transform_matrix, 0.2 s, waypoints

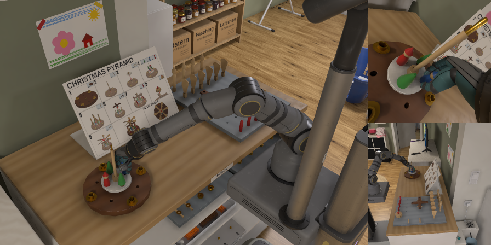R 439 403 74, 0 1 -100, 100 -1 0, 15, tips 12 24 104, 20 53 105, 5 52 105. Base. Camera -308 861 971, 56 -54 -63, -69 -72 1
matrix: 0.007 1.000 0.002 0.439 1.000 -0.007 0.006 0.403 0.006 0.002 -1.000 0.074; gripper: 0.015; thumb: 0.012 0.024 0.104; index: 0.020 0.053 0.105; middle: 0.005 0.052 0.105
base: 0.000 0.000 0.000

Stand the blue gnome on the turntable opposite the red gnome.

matrix: 0.007 1.000 0.002 0.440 1.000 -0.007 0.005 0.403 0.005 0.002 -1.000 0.067; gripper: 0.000; thumb: 0.013 0.033 0.102; index: 0.019 0.050 0.104; middle: 0.006 0.047 0.104
